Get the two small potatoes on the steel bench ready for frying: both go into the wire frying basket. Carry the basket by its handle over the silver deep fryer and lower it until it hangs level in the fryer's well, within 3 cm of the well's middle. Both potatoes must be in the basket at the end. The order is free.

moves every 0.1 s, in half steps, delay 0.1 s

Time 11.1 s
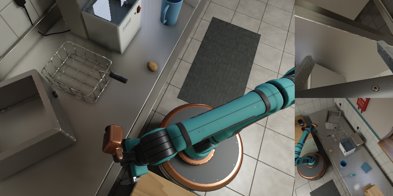C566 R486690266452587486526499403109

R559536558511506453500
R560536560511506453500
R560536560511506453500
R560534560511504453500
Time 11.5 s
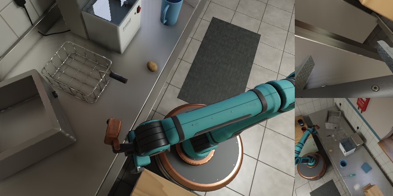C566 R495697275476597492522498403109

R562534562511504453500
R560534560511504453500
R560532560511506453500
R555530556510506456500
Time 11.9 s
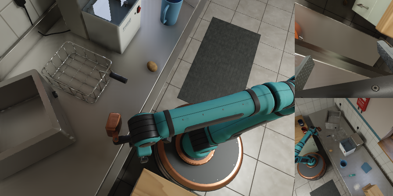C566 R505703285501600498520498402109

R551524550509504461500
R542520541509504469500
R529514531506502478500
R520510520504502485500
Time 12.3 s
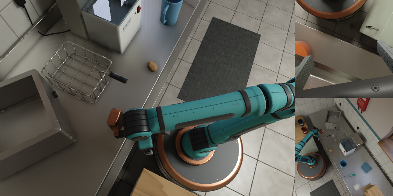C566 R513707294523597503516499401109

R511504512503500490500
hold
hold
R503498500500500500500
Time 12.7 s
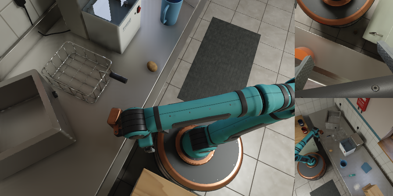C566 R514708295527596504516500401109

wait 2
R504492505501504502500
R506486508501506502500
R512470516502514503500
R516456526505520504500
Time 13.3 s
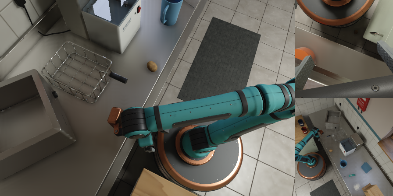C566 R514707296527596504515500401109

R521438536506530505500
R524424544507536507500
R528416549510542507500
R531412554511546509500
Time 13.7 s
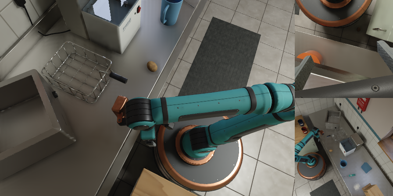C566 R517699301525597503500503400109

R532416555511546509500
R533420560511548509500
R534428562511548509500
R533434563513548508500
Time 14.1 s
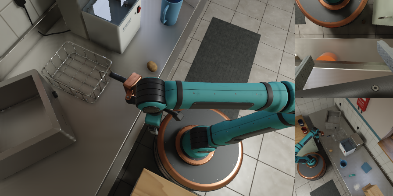C566 R522685310520598502473508404109

R532444565513546508500
R532452568513546508500
R533460570510546507500
R533466570511548509500
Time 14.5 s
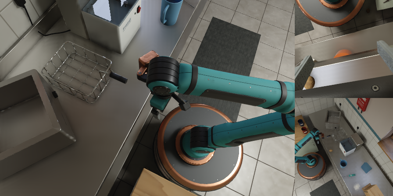C566 R527674322515599504445512417109

R533472570511548509500
R533478573513548508500
R532486575513546508500
R532490575513546508500
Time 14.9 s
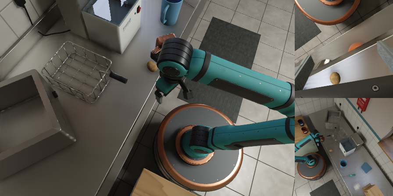C566 R532670332512599505426512434109

R532496575511546509500
R532500575511548509500
R533506577513548508500
R532510578513548508500
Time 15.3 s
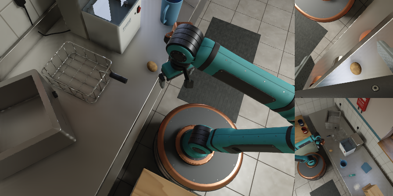C566 R537669344508599508411511457109

R533514580513548508500
R533516580511548509500
R533518580510548507500
R532518583512546506500
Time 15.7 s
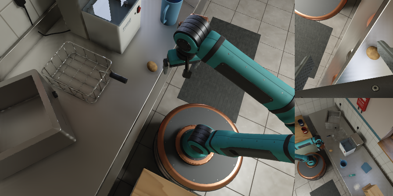C566 R542671357506599512402508483109

R531518581512546506500
R532516578512544506500
R529514568510538507500
R525512559509532506500
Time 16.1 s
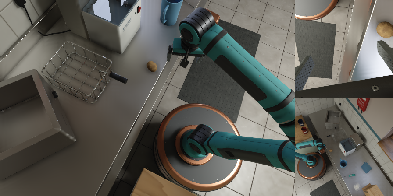C566 R547674369505599516401504510109

R519510543507522503500
R512508531506516501500
R507504517
hold
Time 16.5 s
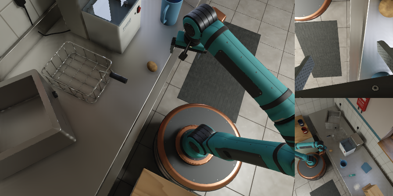C566 R550675377505598519403500526109

hold
hold
R507500507500502500500
R515502514500506500500
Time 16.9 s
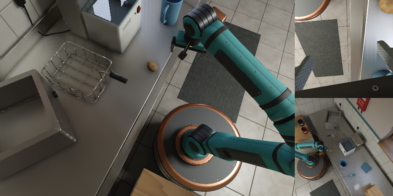C566 R550676378506598520404500527109

R529506526500514503500
R541512540500520503500
R558520557498528501500
R571528567497536502500
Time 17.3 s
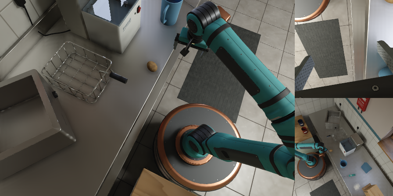C566 R555677383506598519406499535109

R579536576495540504500
R583540578494544505500
R582546577491542504500
R581550572489542505500
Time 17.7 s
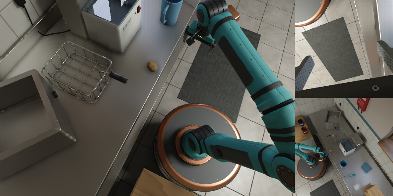C566 R569684396507599513418498557109

R581554568486542505500
R579558562487540507500
R576560558486540508500
R575562552486538508500
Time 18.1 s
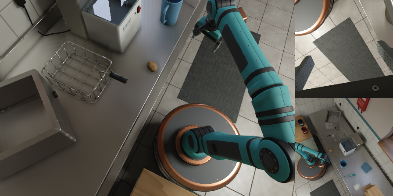C566 R579692406506600505431500573109

R571562547484538509500
R567564545483536510500
R560566543481536511500
R553568543481534514500
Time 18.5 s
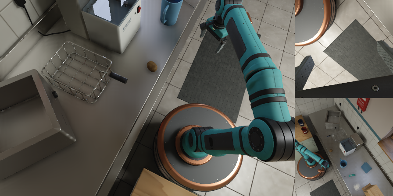C566 R591703414500600495448504585109

R548570542482534516500
R544572540480534517500
R540572538481534518500
R537572538481534518500
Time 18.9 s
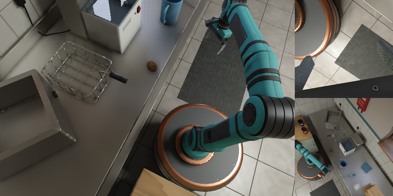C566 R599716422487598483467512594109

R532572538482534520500
R530574538481532521500
R525574539481532521500
R522576541481532521500
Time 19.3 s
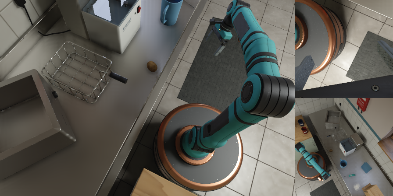C566 R603727428474594478482518597109

R516574543482532523500
R512574543481532526500
R506574543480532527500
R500572542480532527500
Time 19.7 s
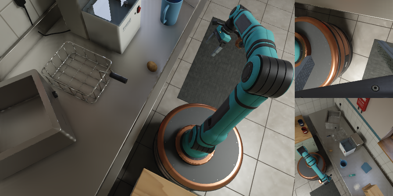C566 R606741436455585473498529596109

R495568541478532528500
R492562540479530530500
R491556539478528531500
R490552537479528532500
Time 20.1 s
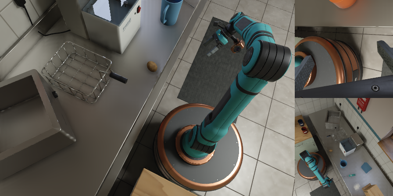C566 R605751442439574473508540591109

R488548535479528532500
R488544535479526532500
R487540537480526534500
R485538538478524535500
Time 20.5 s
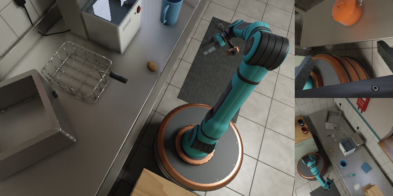C566 R603760449421556476513555583109

R485536540478526535500
R486534542478524535500
R486532542480524534500
R486528539485522533500
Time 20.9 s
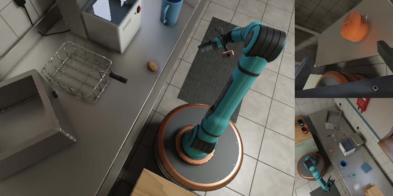C566 R600765456410539481513566574109

R488524535487520529500
R491520529488516524500
R494514522490512517500
R495508513494508512500
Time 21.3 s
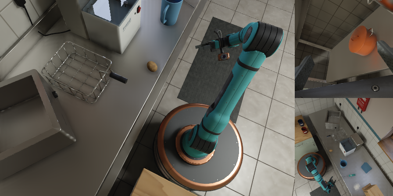C566 R598770462403522489509574566109

hold
hold
hold
R499498498
hold
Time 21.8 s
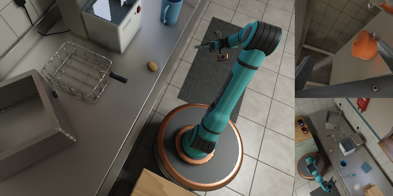C566 R598771463402519490508575565109

hold
R496498498
hold
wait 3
R499504498503498500492
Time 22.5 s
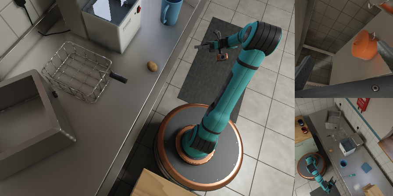C566 R598771463402519490508575565109

R499512498507498503500
R497528500511498505492
R496544501515496507500
R491566501523494511492
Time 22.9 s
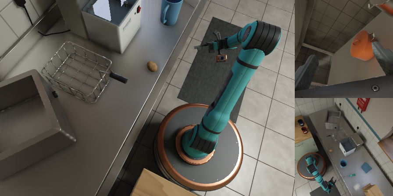C566 R598774463402517490506573568093

R488582501528494512500
R484596499533494515492
R483602497536494516500
R478606494539494516492
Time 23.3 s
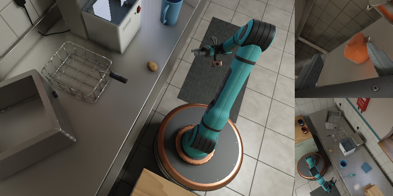C566 R596788463401511489498561579077

R476606490539494516500
R472606485539496516492
R470604482539498516500
R468604479539500516492
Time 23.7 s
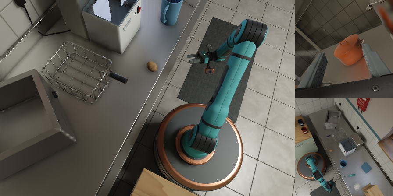C566 R592806462401504487490542590061

R465602476539500516500
R465602471539500516497
R463602470539502516500
R463600465539504516500
